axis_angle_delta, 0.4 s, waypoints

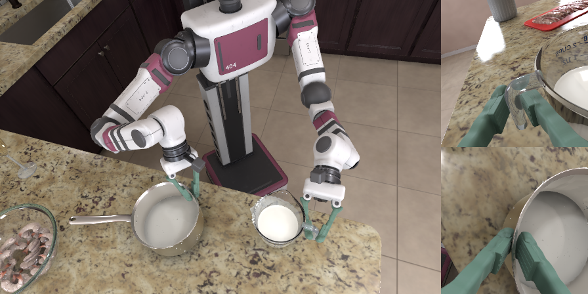R 425 -332 83, 46 -9 -88, 8 -99 15, 2. L 667 -123 101, 68 -68 -27, -71 -70 -2, 5. Camera 788 -326 739, -57 16 -81, 43 89 -13

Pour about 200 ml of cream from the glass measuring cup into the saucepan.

right position: -0.7 -5.6 0.2; rotation: -0.02 0.01 -1.00 18.3; gripper: 0.0
left position: -0.3 0.1 -2.3; rotation: -0.63 0.58 0.52 1.3; gripper: 0.0
